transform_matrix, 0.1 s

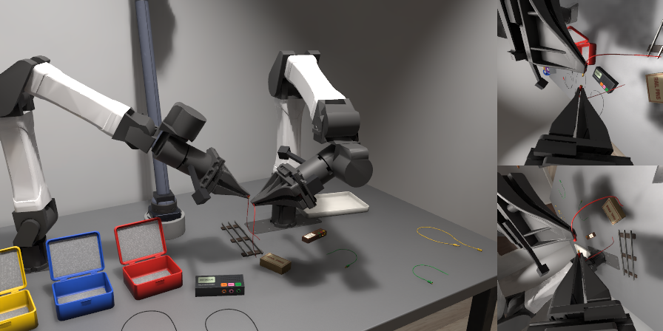R 219 123 167, 6 85 -52, -12 -52 -85, 4. L 261 134 167, -7 -86 -51, 11 50 -86, 4. Camera 1061 -219 532, -88 36 -32, 38 92 2
right matrix: 0.991 -0.118 0.058 0.219 -0.112 -0.516 0.849 0.123 -0.070 -0.848 -0.525 0.167; gripper: 0.004
left matrix: -0.992 0.105 -0.065 0.261 0.110 0.503 -0.857 0.134 -0.057 -0.858 -0.511 0.167; gripper: 0.004

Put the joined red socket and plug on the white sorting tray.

right matrix: 0.991 -0.116 0.061 0.226 -0.112 -0.515 0.850 0.122 -0.067 -0.850 -0.523 0.169; gripper: 0.000
left matrix: -0.992 0.104 -0.067 0.261 0.111 0.503 -0.857 0.134 -0.056 -0.858 -0.511 0.167; gripper: 0.000
